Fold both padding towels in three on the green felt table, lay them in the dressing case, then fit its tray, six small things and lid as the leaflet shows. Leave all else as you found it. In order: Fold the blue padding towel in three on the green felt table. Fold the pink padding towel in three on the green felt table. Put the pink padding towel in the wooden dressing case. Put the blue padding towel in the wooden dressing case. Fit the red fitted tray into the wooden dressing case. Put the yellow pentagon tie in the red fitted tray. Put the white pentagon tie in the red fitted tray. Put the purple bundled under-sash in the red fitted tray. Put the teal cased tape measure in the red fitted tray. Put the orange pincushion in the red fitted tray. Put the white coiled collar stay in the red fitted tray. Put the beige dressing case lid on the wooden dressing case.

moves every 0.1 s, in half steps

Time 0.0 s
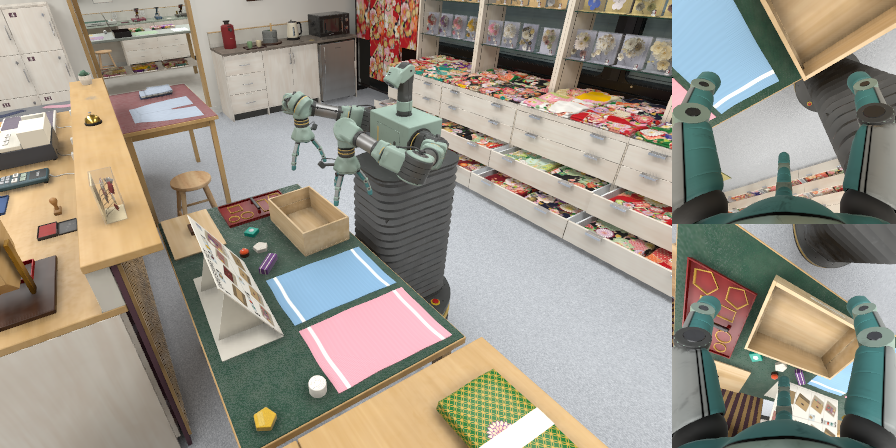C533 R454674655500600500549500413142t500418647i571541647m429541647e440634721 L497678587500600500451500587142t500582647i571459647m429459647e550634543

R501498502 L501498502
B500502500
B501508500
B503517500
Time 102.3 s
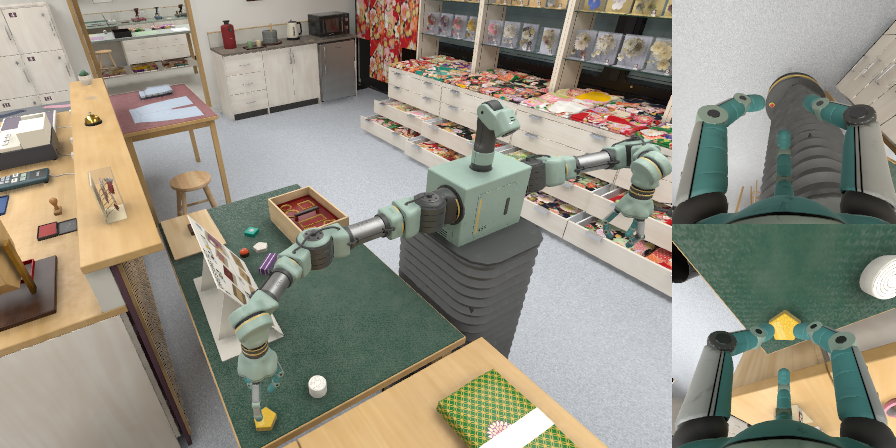C533 R439719409497600497588501453054t500479646i518511647m445531647e473657474 L710689517501600500502500400050t500533646i528483647m471484646e740646578

R497566504
R499570503
R501562502
R500546504
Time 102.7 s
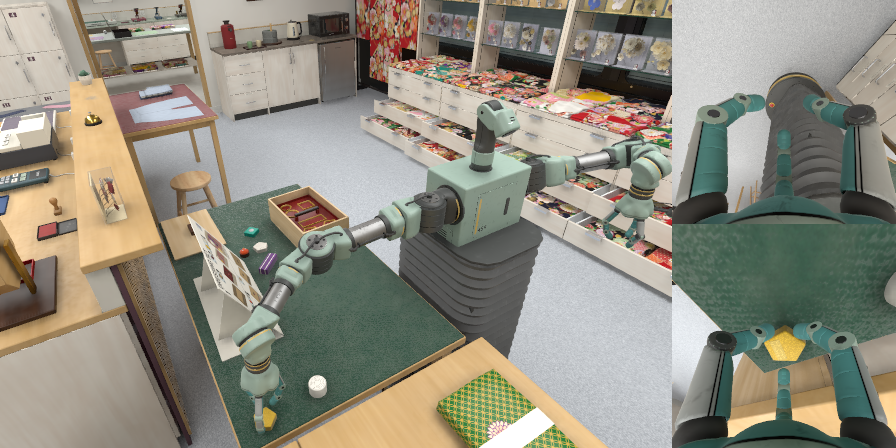C533 R439732409497600497588501453054t500479646i518511647m445531647e474659472 L710689517501600500502500400050t500533646i528483647m471484646e740646578

R500524504
R501508502
hold
hold
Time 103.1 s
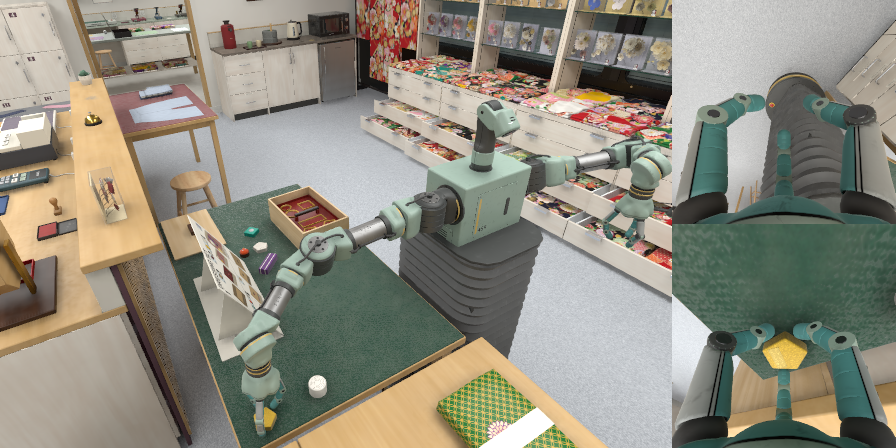C533 R439734409497600496588501453054t500479646i518511647m445531647e475660471 L710689517501600500502500400050t500533646i528483647m471484646e740646578

hold
Rt500508500i495497500m509495500
hold
hold
Rt500502500i495497500m504498500
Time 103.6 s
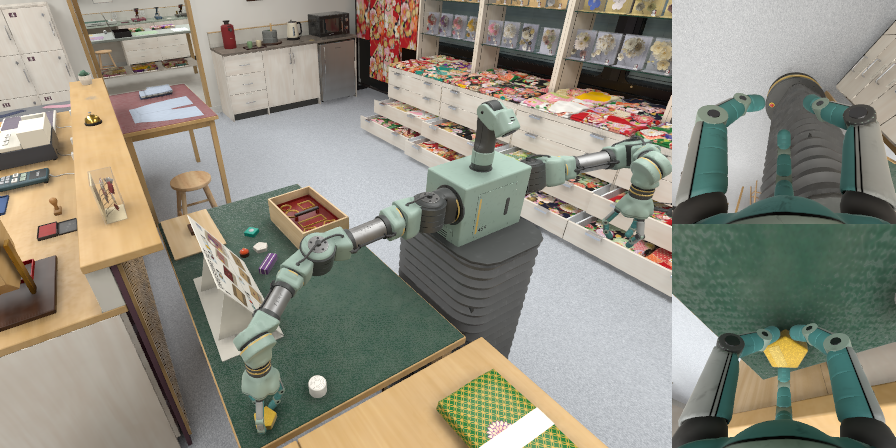C533 R439734409497600496588501453041t500486647i514508647m452527646e475660471 L710689517501600500502500400050t500533646i528483647m471484646e740646578

Rt500501500i495497499m504498500
Ri494497500m506497500
Rt500502500i494497499m508496500
Ri493497498m509495500
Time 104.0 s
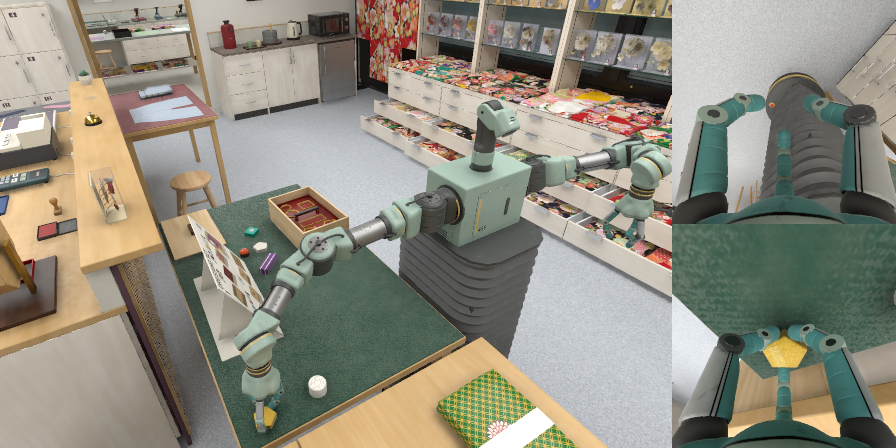C533 R439734409497600496588501453039t500486647i513507648m453527647e475660471 L710689517501600500502500400050t500533646i528483647m471484646e740646578

Rt500504499i491496496m510495500
Rt500504498i489496495m511494500
hold
hold
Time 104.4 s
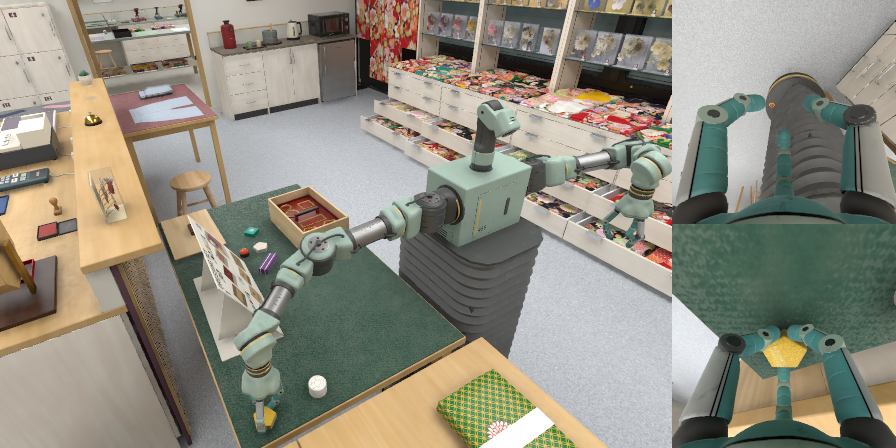C533 R439734409497600496588501453038t500486647i512506648m454526647e475660471 L710689517501600500502500400050t500533646i528483647m471484646e740646578

R503476505
R511454508
R537436520500496500500e476494555
R562432534500492500500e468496574
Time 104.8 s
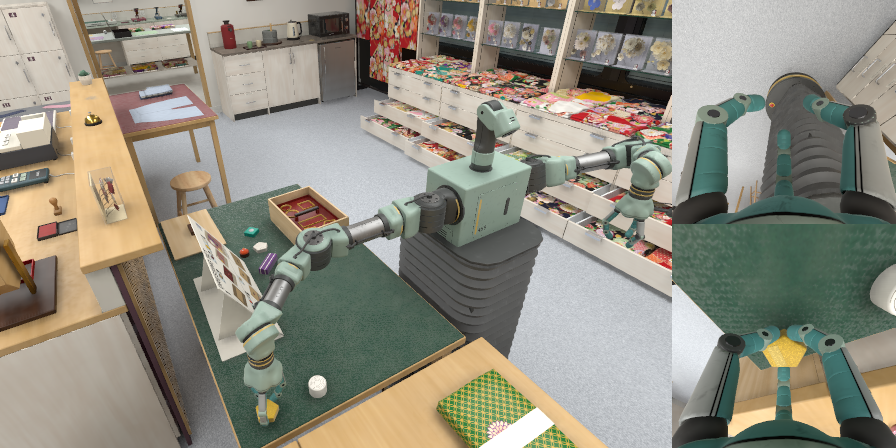C533 R441728410497600497589501454038t500486647i512506648m454526647e472659475 L710689517501600500502500400050t500533646i528483647m471484646e740646578

R585438545498490501500
R598446552498490501500
R606456554500488500500
R607460554501486497500e487496558
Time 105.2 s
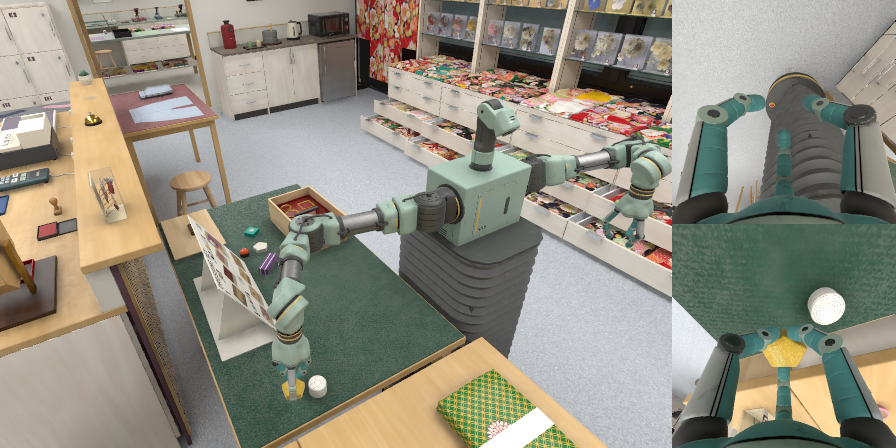C533 R458718418496600495591502459038t500486647i512506648m454526647e467657491 L710689517501600500502500400050t500533646i528483647m471484646e740645578

R607462554501486497500e488498548
R607462554501488497500e491500540
R606462556502488499500
R606462556502488499500
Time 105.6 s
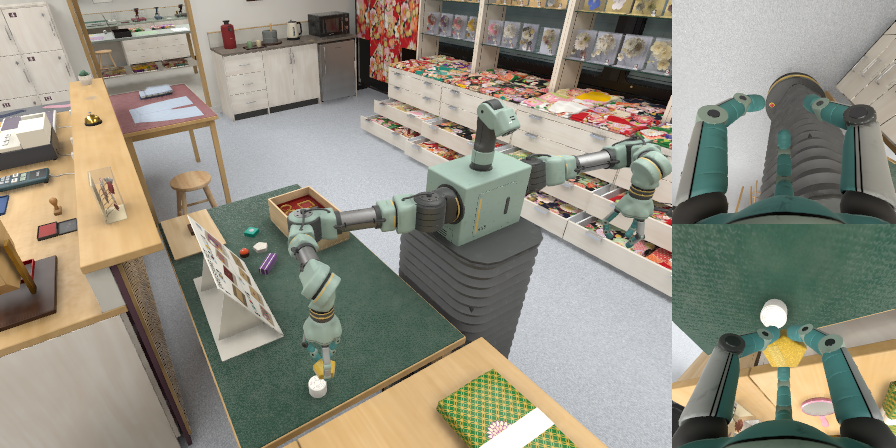C533 R479711429496600495595502468038t500486647i512506648m454526647e465657499 L710689517501600500502500400050t500533646i528483647m471484646e740645578

R606462556502486499500
R607462554501486497500e499498503
R607462554501488497500e503502492
R607462554501488497500e503504483
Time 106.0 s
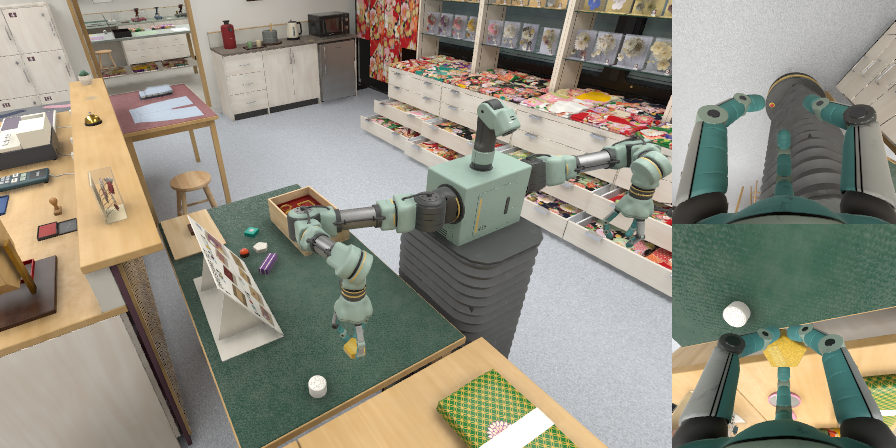C533 R499704438497600495597502475038t500486647i512506648m454526647e465656501 L710689517501600500502500400050t500533646i528483647m471484646e740645578

R605464553502488499500e506500468
R598464549502488499500
R579472541501490497500
R555480530501492497500
